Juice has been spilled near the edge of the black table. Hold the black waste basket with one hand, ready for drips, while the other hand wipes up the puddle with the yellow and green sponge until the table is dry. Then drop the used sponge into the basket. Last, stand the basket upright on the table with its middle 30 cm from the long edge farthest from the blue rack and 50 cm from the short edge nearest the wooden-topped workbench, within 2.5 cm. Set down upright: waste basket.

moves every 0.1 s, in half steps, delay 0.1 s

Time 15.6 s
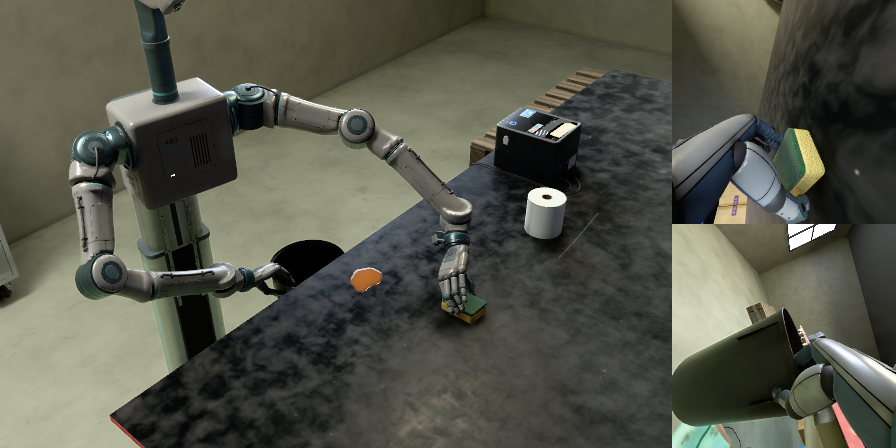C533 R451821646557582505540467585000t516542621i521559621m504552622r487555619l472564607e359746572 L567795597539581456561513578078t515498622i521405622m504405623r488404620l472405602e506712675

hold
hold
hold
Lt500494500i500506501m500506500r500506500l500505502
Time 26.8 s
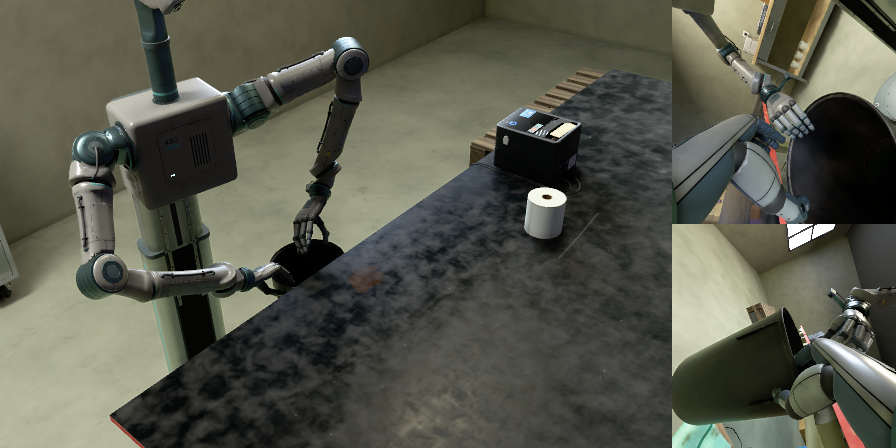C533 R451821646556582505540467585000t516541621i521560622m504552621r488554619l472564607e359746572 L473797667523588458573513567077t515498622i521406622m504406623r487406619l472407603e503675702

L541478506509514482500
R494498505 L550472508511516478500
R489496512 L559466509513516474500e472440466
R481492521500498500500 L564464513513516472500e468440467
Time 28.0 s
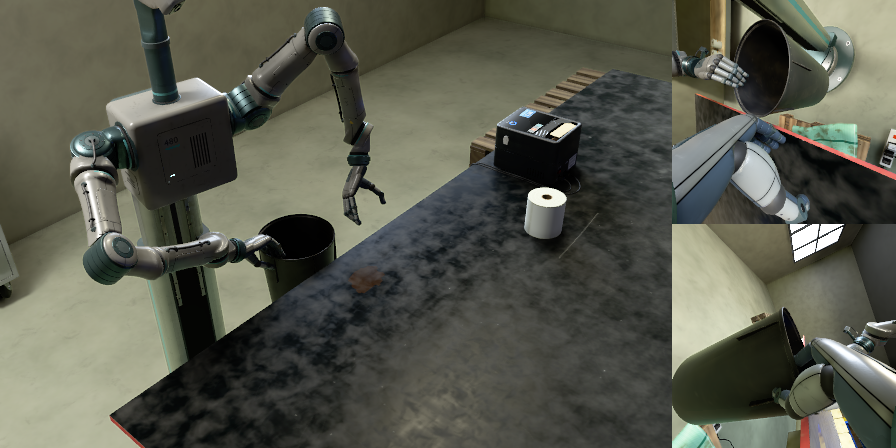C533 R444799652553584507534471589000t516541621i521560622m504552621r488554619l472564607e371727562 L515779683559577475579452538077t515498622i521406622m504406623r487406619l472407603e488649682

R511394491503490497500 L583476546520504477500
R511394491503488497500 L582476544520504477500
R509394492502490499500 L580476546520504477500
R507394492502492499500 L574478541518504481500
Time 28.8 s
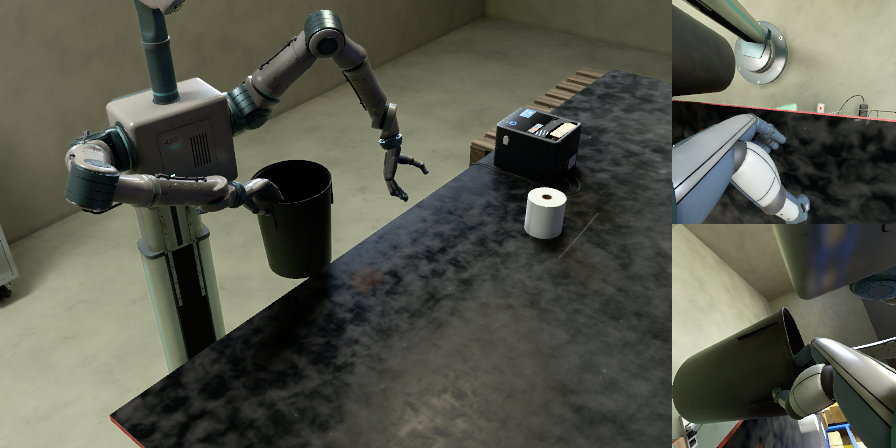C533 R447753648552584513523471593000t516541621i521560622m504552621r488554619l472564607e373679560 L547769700578562488563424518077t515498622i521406622m504406623r487406619l472407603e488649678

R503400482502498499500 L503498500
R509422467
R517440451502504499500
R525466426502510499500
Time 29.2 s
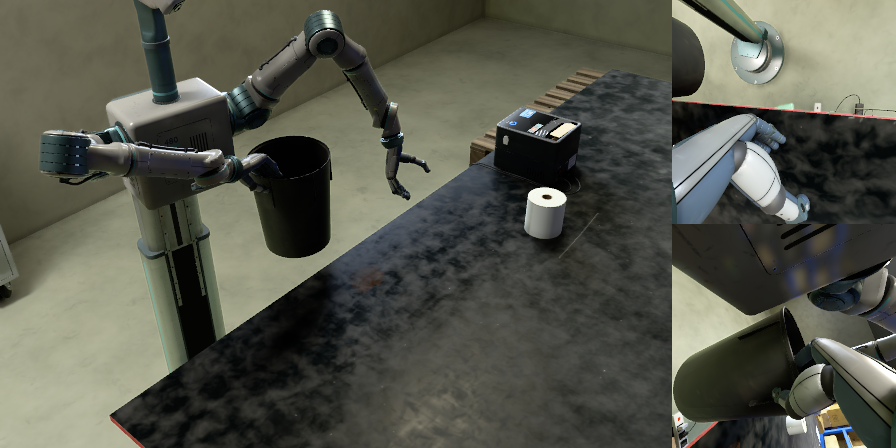C533 R449733641552584514522471593000t516541621i521559622m504552621r488554619l472564607e359662564 L548769701578561489562423517077t515498622i521406622m504406623r487406619l472407603e488649678

R530486409502512499500e465500498
R533498401502514499500e472506494
R535500397502514499500e480514491
R533502401503514500500e487518490
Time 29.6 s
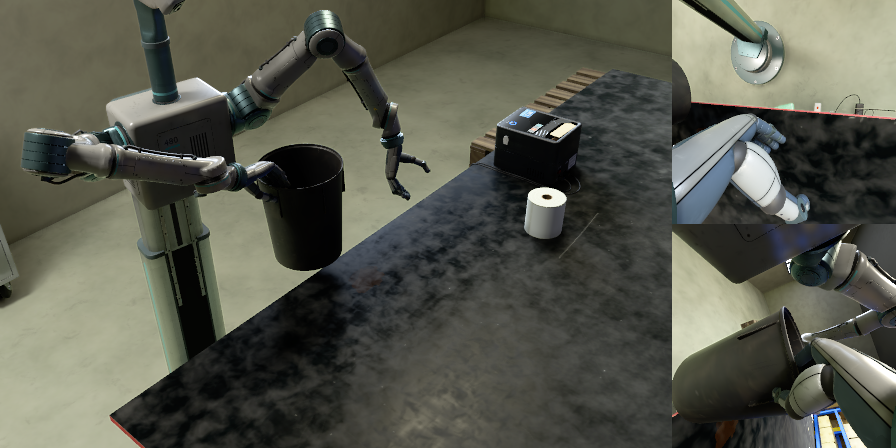C533 R456731620553584509531471590000t516541621i521560622m504551621r488554619l472564607e353663563 L548769701578561489562423517077t515498622i521406622m504406623r487406619l472407603e488649678

R532502400502516499500e488518492
R533500397502516499500e494518492
R532500400502514499500e501518492
R534500398500516500500e505518491
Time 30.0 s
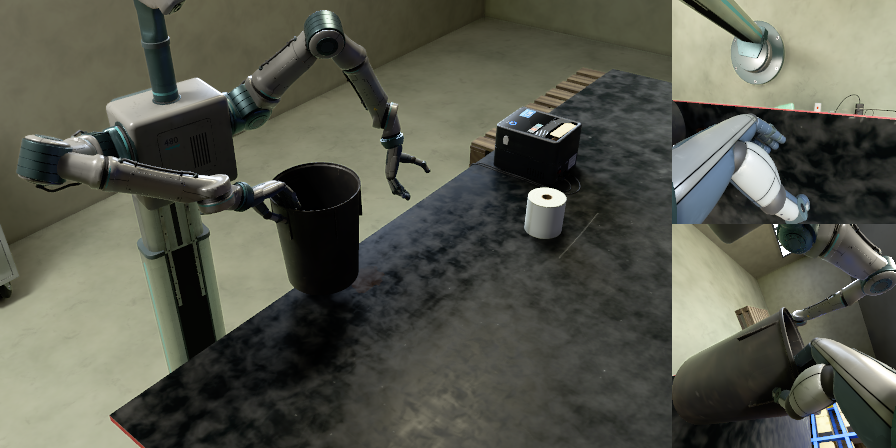C533 R463731601554584504540470587000t516541621i521560622m504551621r488554619l472564607e352665562 L548769701578561489562423517077t515498622i521406622m504406623r487406619l472407603e488649678

R534500398500516500500e511518491
R533500401502514499500e514520492
R533500401502514499500e519520492
R533500401502516499500e522520492
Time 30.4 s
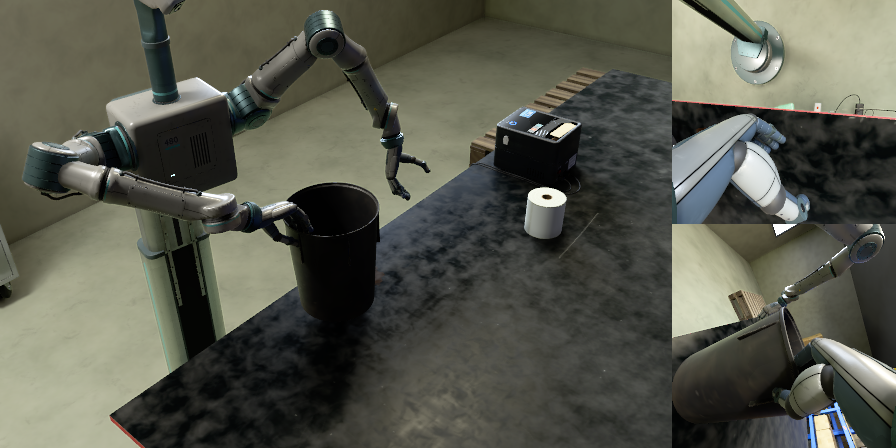C533 R471731578553585498549471582000t516541621i521560622m504551621r488554619l472564607e354669560 L548769701578561489562423517077t515498622i521406622m504406623r487406619l472407603e488649678

R533500401500516497500e525522493
R530504404500514497500e529524495
R528508413502514499500e532526495
R525512429502512499500e529528495
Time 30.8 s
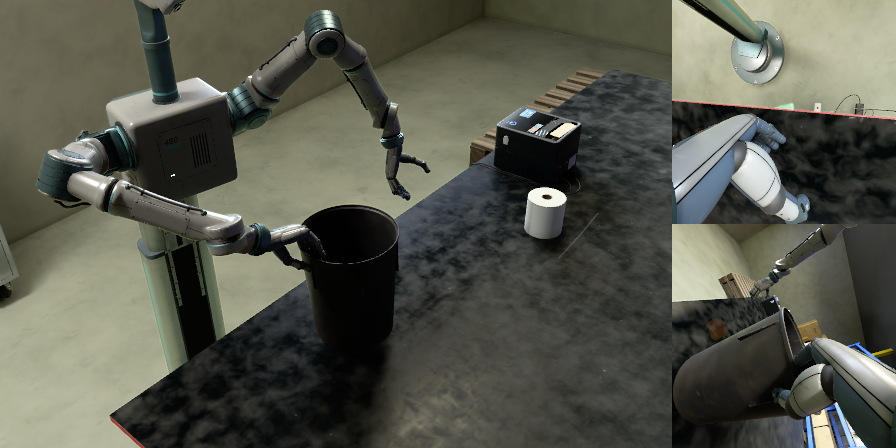C533 R478732556553584492558471576000t516541621i521560622m504551621r488554619l472564607e361673559 L548769701578561489562423517077t515498622i521406622m504406623r487406619l472407603e488649678

R519514447500508497500e522526495
R509512467500506497500e512520496
R505508483e506512498
R502504493e502508499
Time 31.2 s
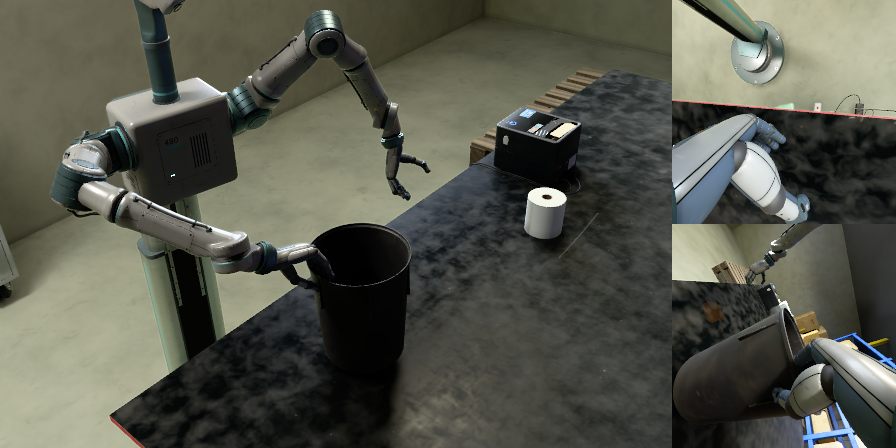C533 R482735546553584490562470573000t516541621i521560622m504551621r488554619l472564607e366678558 L548769700578561489562423517077t515498622i521406622m504406623r487406619l472407603e488649678

Re499504498
hold
hold
hold
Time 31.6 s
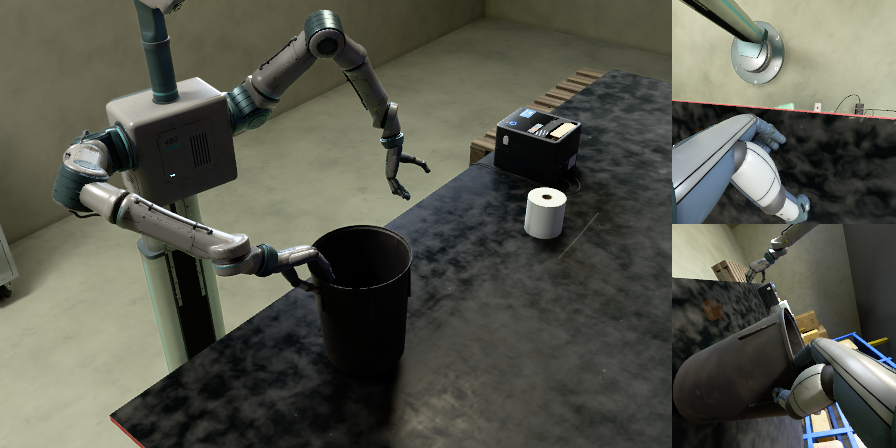C533 R482735545553584489562471573000t516541621i521560622m504551621r488554619l472564607e367678558 L548769701578561489562423517077t515498622i521406622m504406623r487406619l472407603e488649678

hold
R498498501
hold
hold
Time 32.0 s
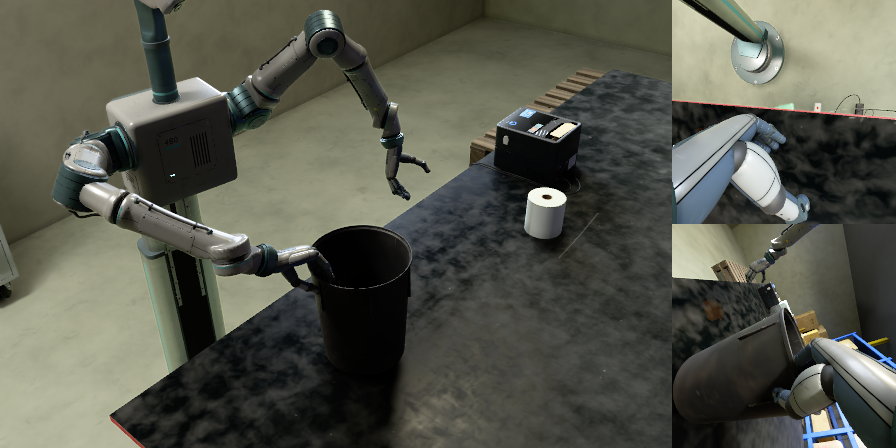C533 R482736545553584489562471573000t516541621i521560622m504551621r488554619l472564607e367678558 L548769701578561489562423517077t515498622i521406622m504406623r487406619l472407603e488649678

hold
R498500501
R497504500
R497508500
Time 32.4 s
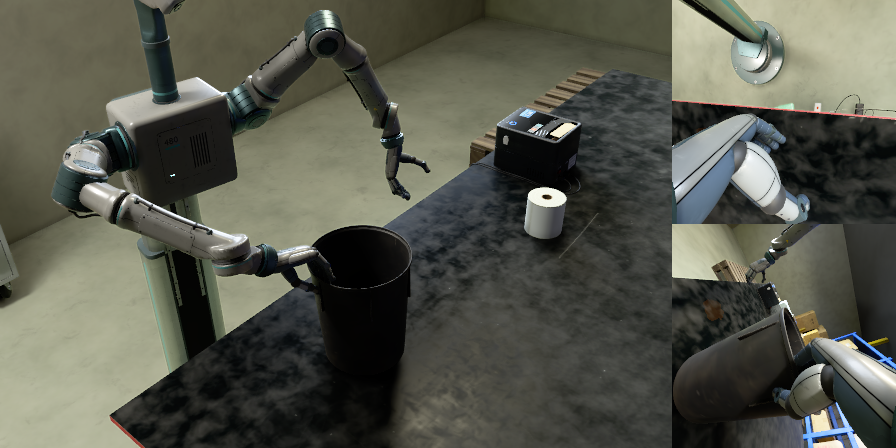C533 R482736545553584489562471573000t516541621i521560622m504551621r488554619l472564607e367679558 L548769701578561489562423517077t515498622i521406622m504406623r487406619l472407603e488649678

R497510500
R497510500
R498510501
R498508501
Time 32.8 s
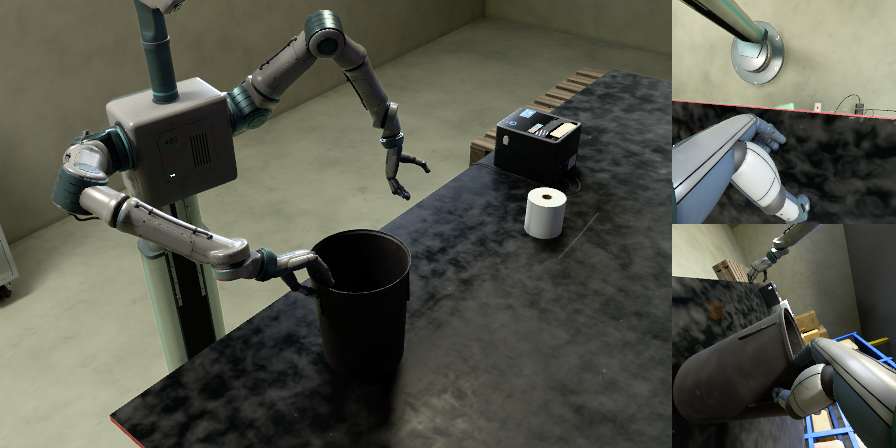C533 R482739545553584489562471573000t516541621i521560622m504551621r488554619l472564607e367680558 L548769701578561489562423517077t515498622i521406622m504406623r487406619l472407603e488649678

R497508500
R497508500i499494498
R497508500
R497508500
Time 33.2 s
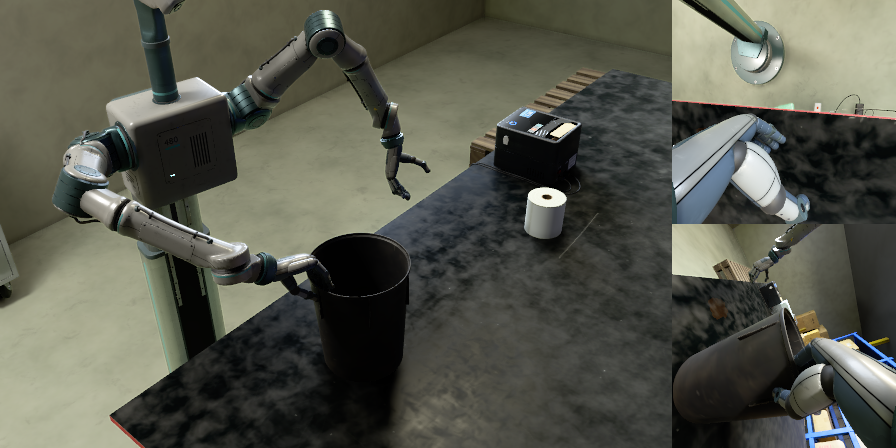C533 R482741545553584489562471573000t516541621i521559622m504551621r488554619l472564607e367681558 L548769701578561489562423517077t515498622i521406622m504406623r487406619l472407603e488649678

R497510500
R500498500
hold
R503498500
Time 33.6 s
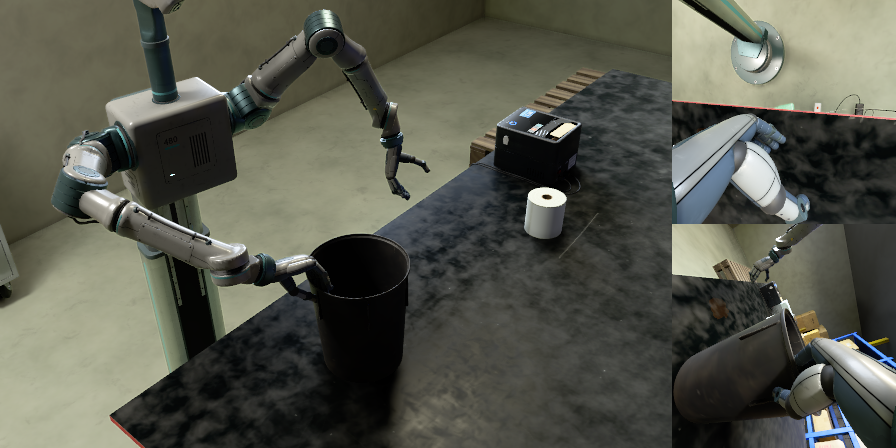C533 R481741545553584489562471573000t516542621i520559621m504551621r488554619l472564607e367682557 L548769701578561489562423517077t515498622i521406622m504406623r487406619l472407603e489649678

hold
hold
hold
Rt502528484i500495499m501485491
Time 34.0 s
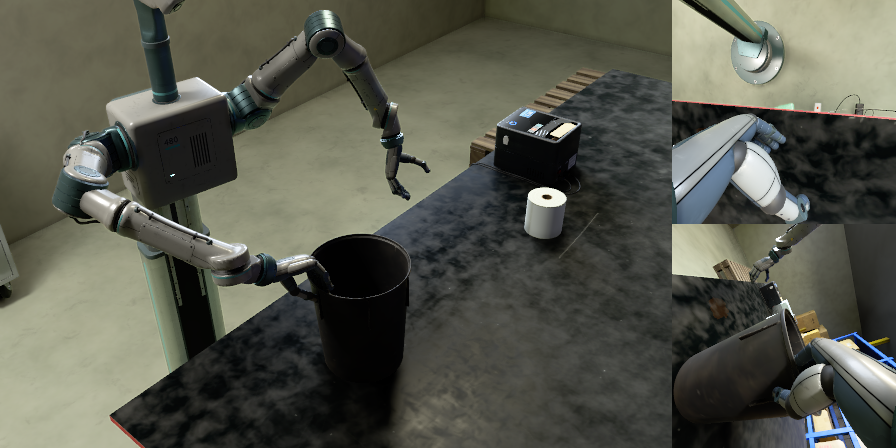C533 R481741545553584489562471573000t516542621i520559621m504551621r488554619l472564607e367682557 L548769701578561489562423517077t515498622i521406622m504406623r487406619l472407603e488649678

R500500500500500500500t500514494i500498500m501492496r501496498
Rt500499500i500500499m500501500r500501500
Rt500498500i500502500m500502500r500503500l500503500
Rt500496500i500504500m499504500r500504500l500505500
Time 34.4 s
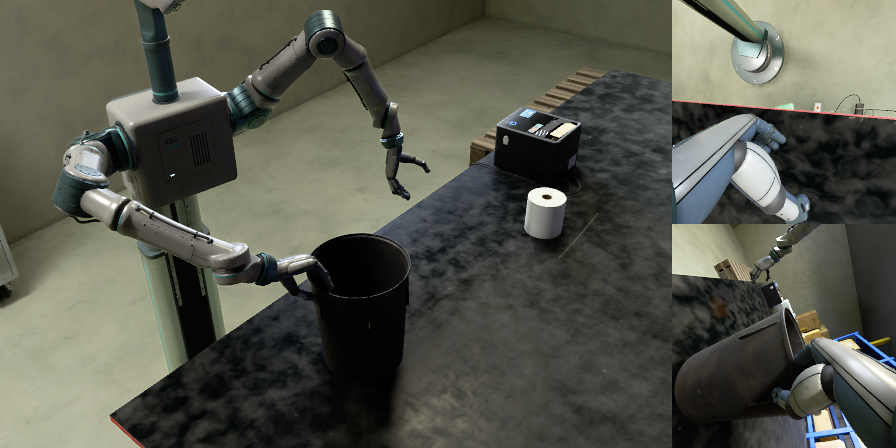C533 R481741545552584489562471573002t516540622i520560621m505553622r488556619l472564607e367681558 L548769701578561489562423517077t515498622i521406622m504406623r487406619l472407603e488649678

Rt499485499i500514501m499514500r500514500l500512500
Rt499471499i500527501m499527500r500520500l500516499
Rt499471500i500527500m500529500r500524501l499517498
Rt500482500i501516500m500519500l500511498
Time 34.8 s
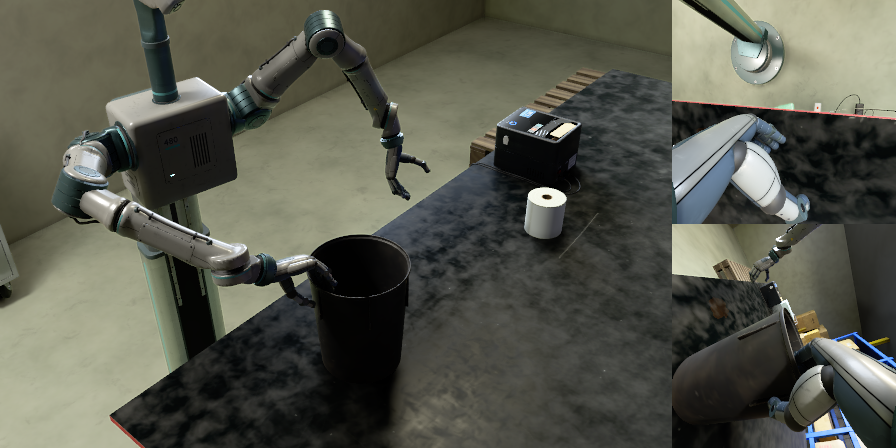C533 R481741545553584489562471573051t515516622i520585623m504578623r488575619l472581607e367682557 L548769701578561489562423517077t515498622i521406622m504406623r487406619l472407603e488649678

Ri501502500r500511500l500507498
Rt500499500i500496500
hold
hold
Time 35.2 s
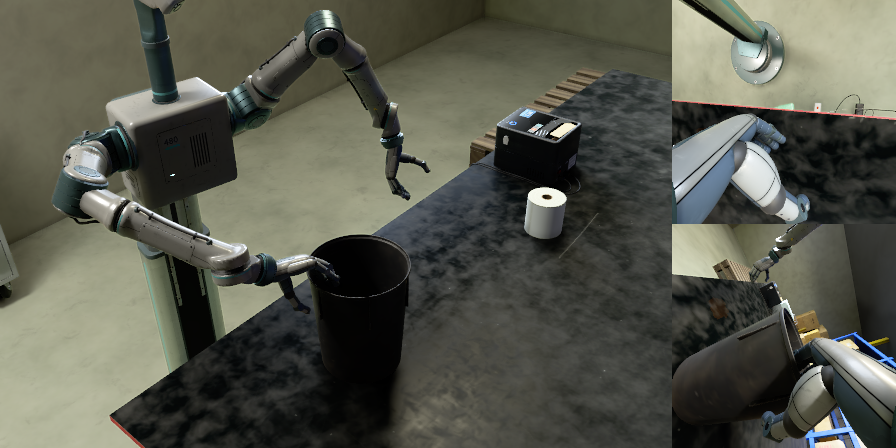C533 R481741545553584489562471573062t515509622i521586623m504586622r488586619l472587605e367682557 L548769701578561489562423517077t515498622i521406622m504406623r487406619l472407603e488649678

hold
hold
hold
hold
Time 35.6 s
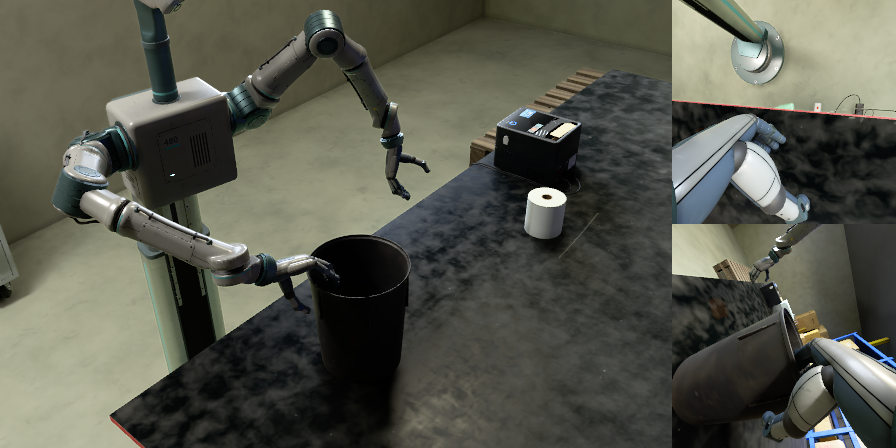C533 R481741545553584489562471573061t515509622i521586623m504586622r488586619l472588605e367682557 L548769701578561489562423517077t515498622i521406622m504406623r487406619l472407603e488649678

R500496500
R500488500
R500474500
R500460500
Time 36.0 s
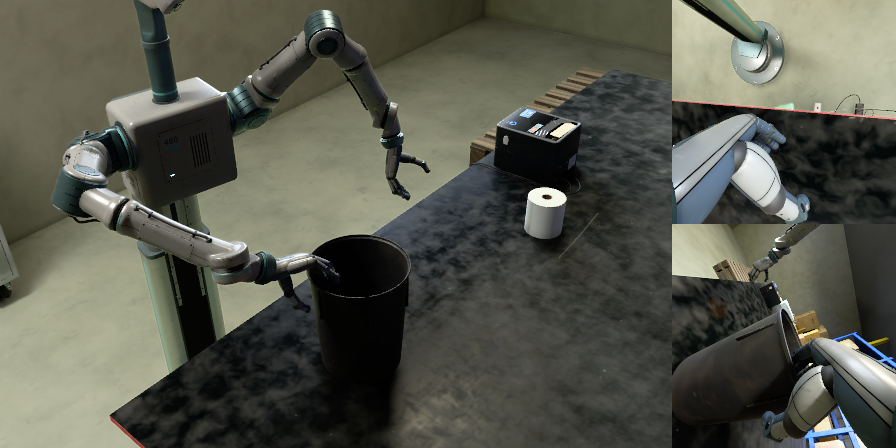C533 R481739545553584489562471573061t515509622i521586623m504586622r488586619l472588605e367681558 L548769701578561489562423517077t515498622i521406622m504406623r487406619l472407603e488649678

R495448497
R487442490
R474442480
R457444473
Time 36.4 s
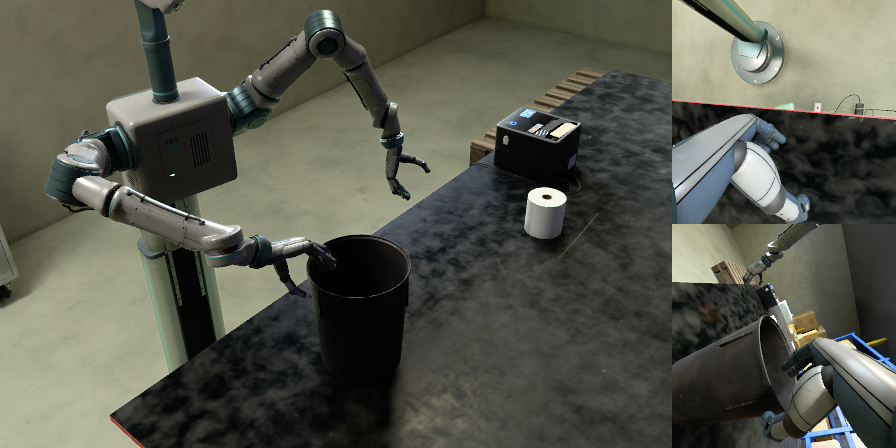C533 R479728544553584489562471573061t515509622i521586623m504586622r488586619l472588605e364675559 L548769701578561489562423517077t515498622i521406622m504406623r487406619l472407603e488649678

R450448466
R450456466
R458466470
R472478481
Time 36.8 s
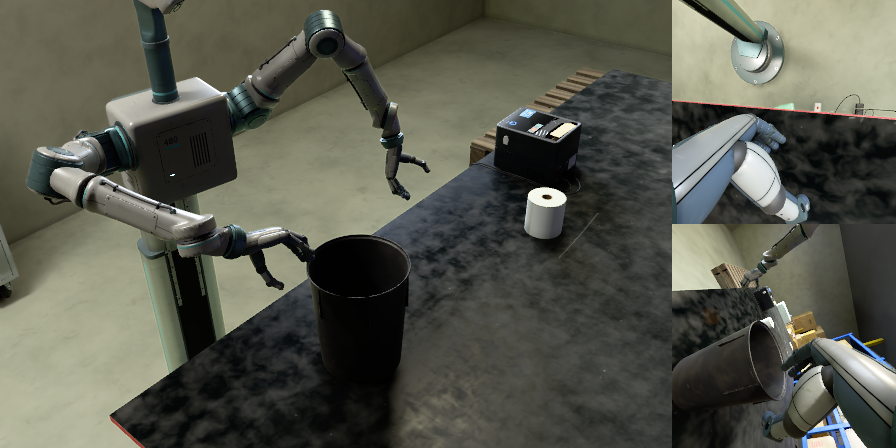C533 R468716536553584489562470573061t515509622i521586623m504586622r488586619l472588605e355671559 L548769701578561489562423517077t515498622i521406622m504406623r487406619l472407603e489649678

R487488490
R495496497
hold
hold
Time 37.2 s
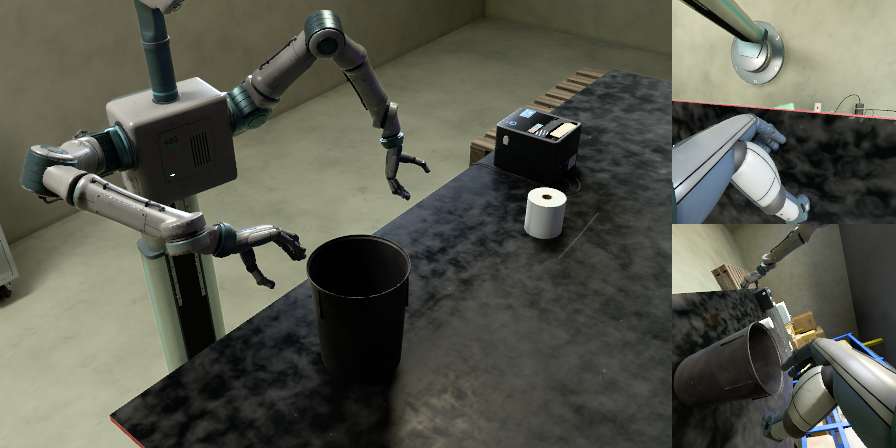C533 R466715535553584489562470573061t515509622i521586623m504586622r488586619l472588605e353670559 L548769701578561489562423517077t515498622i521406622m504406623r487406619l472407603e488649678

hold
hold
hold
R503502500
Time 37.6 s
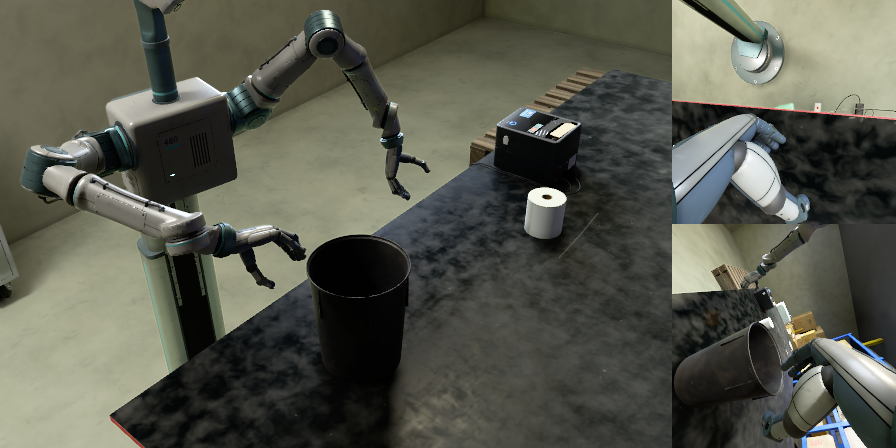C533 R466715535553584489562470573061t515509622i521586623m504586622r488586619l472588605e353670559 L548769701578561489562423517077t515498622i521406622m504406623r487406619l472407603e488649678

hold
hold
hold
hold
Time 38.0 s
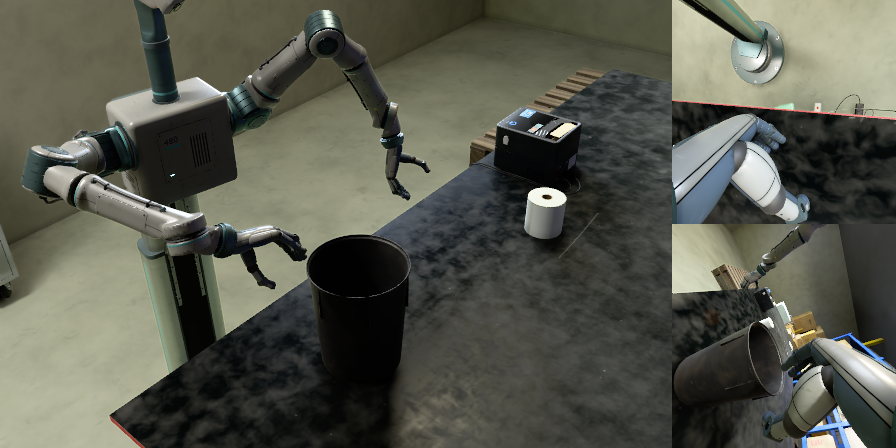C533 R466715535553584489562470573061t515509622i521586623m504586622r488586619l472588605e354670559 L548769701578561489562423517077t515498622i521406622m504406623r487406619l472407603e488649678

hold
hold
hold
hold
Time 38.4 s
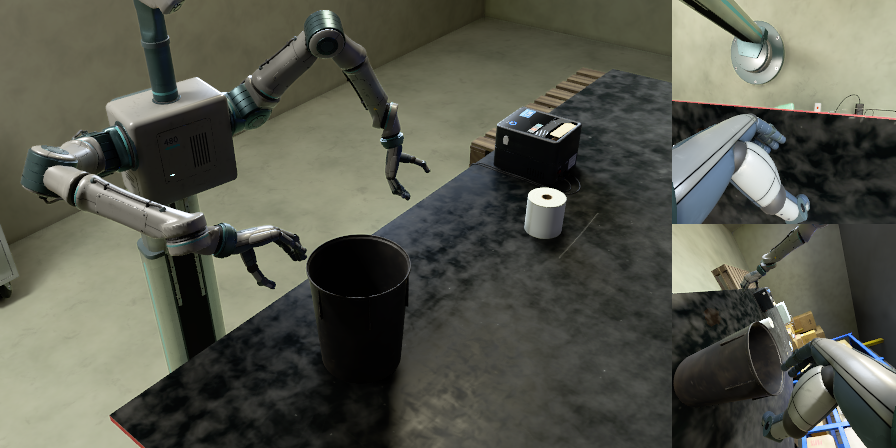C533 R466715535553584489562470573061t515509622i521586623m504586622r488586619l472588605e354670559 L548769701578561489562423517077t515498622i521406622m504406623r487406619l472407603e488649678

hold
hold
hold
hold
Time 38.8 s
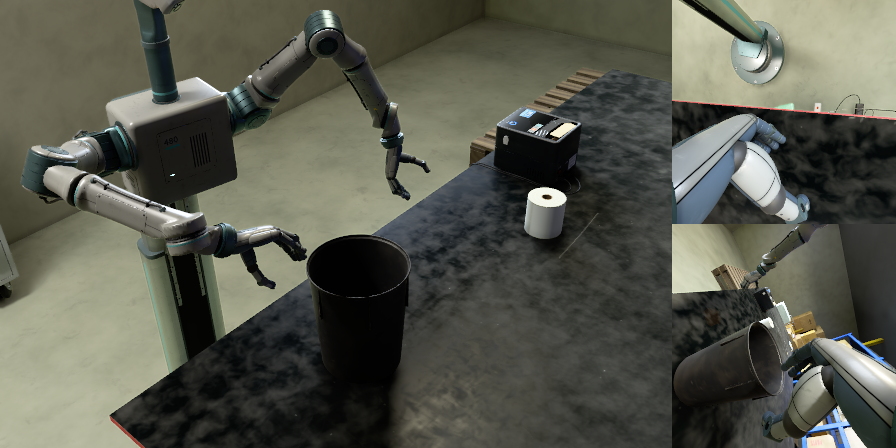C533 R466715535553584489562470573061t515509622i521586623m504586622r488586619l472588605e354670559 L548769701578561489562423517077t515498622i521406622m504406623r487406619l472407603e488649678

hold
hold
hold
hold
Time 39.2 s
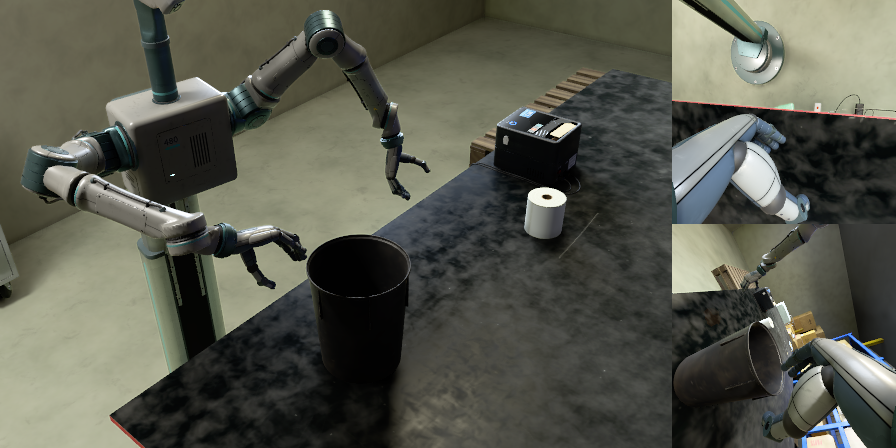C533 R466715535553584489562470573061t515509622i521586623m504586622r488586619l472588605e354670559 L548769701578561489562423517077t515498622i521406622m504406623r487406619l472407603e488649678

done
